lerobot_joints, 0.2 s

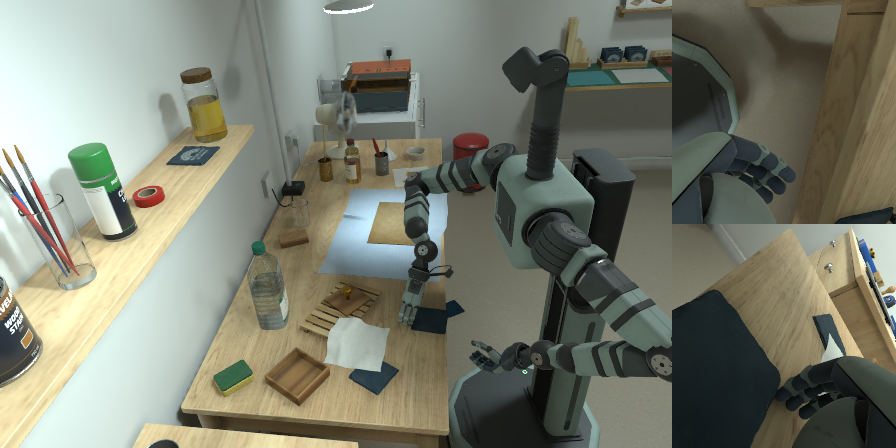R joints 63 33 89 119 41 41 -101, 383 6 793, 17 -6 -98, 40 92 1, 52, tips 11 8 105, 17 72 106, 4 74 105, -11 76 102. L joints 114 119 -8 137 -5 7 19, 236 174 801, 71 -70 0, 1 1 100, 41, tips 13 -12 104, 18 -65 105, 4 -65 105, -10 -67 102. Torso joints 726. Base. Camera 523 1100 1858, 4 -84 -54, -99 2 -10
{"right_j1.pos": 62.6, "right_j2.pos": 33.1, "right_j3.pos": 89.0, "right_j4.pos": 118.6, "right_j5.pos": 41.5, "right_j6.pos": 41.0, "right_j7.pos": -101.5, "right_grip.pos": 64, "right_thumb_x.pos": 11.4, "right_thumb_y.pos": 8.5, "right_thumb_z.pos": 104.7, "right_index_x.pos": 17.3, "right_index_y.pos": 71.6, "right_index_z.pos": 105.5, "right_middle_x.pos": 3.8, "right_middle_y.pos": 73.6, "right_middle_z.pos": 105.1, "right_ring_x.pos": -10.5, "right_ring_y.pos": 76.0, "right_ring_z.pos": 102.0, "left_j1.pos": 113.6, "left_j2.pos": 118.8, "left_j3.pos": -8.3, "left_j4.pos": 136.5, "left_j5.pos": -5.1, "left_j6.pos": 7.4, "left_j7.pos": 19.5, "left_grip.pos": 50, "left_thumb_x.pos": 13.0, "left_thumb_y.pos": -12.3, "left_thumb_z.pos": 104.5, "left_index_x.pos": 17.6, "left_index_y.pos": -65.5, "left_index_z.pos": 105.4, "left_middle_x.pos": 3.5, "left_middle_y.pos": -65.4, "left_middle_z.pos": 105.3, "left_ring_x.pos": -10.1, "left_ring_y.pos": -66.7, "left_ring_z.pos": 102.4, "t1.pos": 726.4, "forward.pos": 0.0, "left.pos": 0.0, "turn_left.pos": 0.0}

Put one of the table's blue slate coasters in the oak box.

{"right_j1.pos": 61.0, "right_j2.pos": 32.6, "right_j3.pos": 89.9, "right_j4.pos": 119.7, "right_j5.pos": 42.5, "right_j6.pos": 43.6, "right_j7.pos": -100.3, "right_grip.pos": 57, "right_thumb_x.pos": 13.0, "right_thumb_y.pos": 10.3, "right_thumb_z.pos": 104.7, "right_index_x.pos": 17.2, "right_index_y.pos": 71.3, "right_index_z.pos": 105.5, "right_middle_x.pos": 3.7, "right_middle_y.pos": 73.2, "right_middle_z.pos": 105.1, "right_ring_x.pos": -10.6, "right_ring_y.pos": 76.1, "right_ring_z.pos": 102.0, "left_j1.pos": 113.7, "left_j2.pos": 118.9, "left_j3.pos": -8.5, "left_j4.pos": 136.4, "left_j5.pos": -5.0, "left_j6.pos": 7.3, "left_j7.pos": 19.5, "left_grip.pos": 50, "left_thumb_x.pos": 12.8, "left_thumb_y.pos": -11.7, "left_thumb_z.pos": 104.5, "left_index_x.pos": 17.7, "left_index_y.pos": -65.7, "left_index_z.pos": 105.4, "left_middle_x.pos": 3.5, "left_middle_y.pos": -65.7, "left_middle_z.pos": 105.3, "left_ring_x.pos": -10.2, "left_ring_y.pos": -66.5, "left_ring_z.pos": 102.3, "t1.pos": 727.0, "forward.pos": 0.1, "left.pos": 0.1, "turn_left.pos": 0.0}
